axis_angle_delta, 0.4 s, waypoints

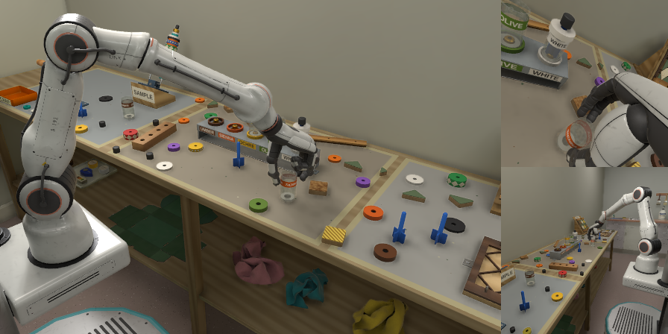R 616 -292 877, 0 0 -100, 94 -34 0, 60, tips 21 26 176, 34 107 178, 9 107 178, -14 57 94, -30 55 84. Base. Camera -229 -932 1518, 63 59 -50, 69 -73 1

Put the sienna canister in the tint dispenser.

position: 0.0 0.0 0.0; rotation: 0.33 -0.17 0.93 0.5; gripper: 4.3; thumb: 0.0 0.8 0.0; index: 0.0 -1.1 0.0; middle: 0.0 -0.9 0.0; ring: 0.0 -0.1 -0.1; little: 0.0 0.0 0.0
base: 0.0 0.0 0.0
